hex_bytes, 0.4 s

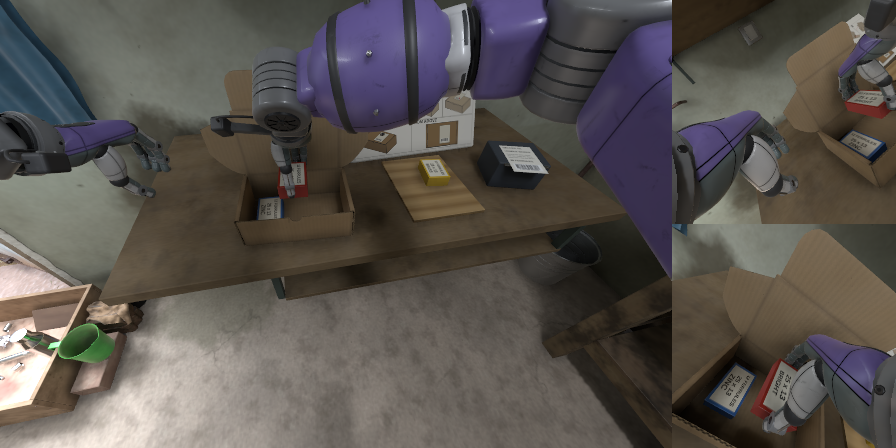R -91 309 411, 0 100 0, -12 0 99, 77, tips 16 1 125, 21 92 126, 4 93 126, -13 92 122. L -304 258 339, 8 96 27, -9 27 -96, 36, tips 15 -21 124, 21 -72 125, 4 -72 125, -12 -73 121. Base. Camera 1247, 0 74 67, 100 0 0

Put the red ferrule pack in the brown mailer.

809803A098008008005AE800800800800800800800800800800800800800800800800800800A12800800800800800800800800800800800800800800800
